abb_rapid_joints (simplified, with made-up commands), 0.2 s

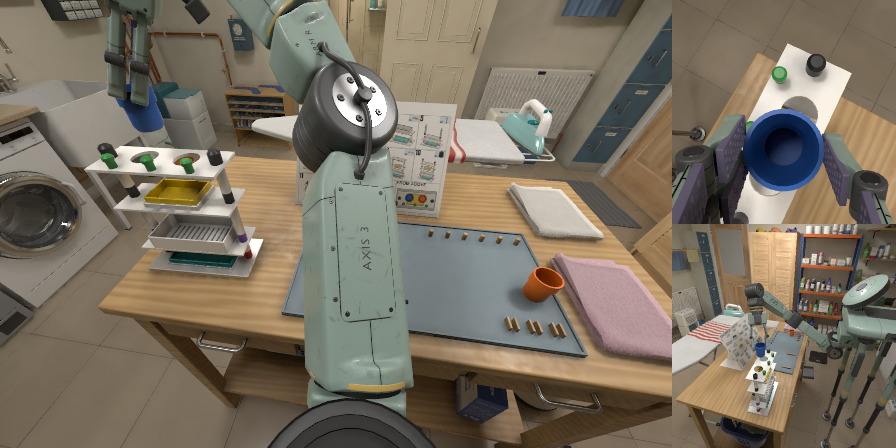R joints -3 122 -65 50 125 -111 -43, 623 374 385, -21 38 -90, 88 47 -1, 50. Torso joints 607. Base. Head 8 42. Camera 238 12 493, 73 10 -68, 14 -99 0
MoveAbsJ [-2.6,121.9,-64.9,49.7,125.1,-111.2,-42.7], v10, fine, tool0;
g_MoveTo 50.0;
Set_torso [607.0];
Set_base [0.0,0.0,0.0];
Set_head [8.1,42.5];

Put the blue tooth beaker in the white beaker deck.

MoveAbsJ [-7.7,120.5,-66.1,46.7,122.6,-110.6,-46.0], v200, fine, tool0;
g_MoveTo 40.5;
Set_head [8.1,42.4];
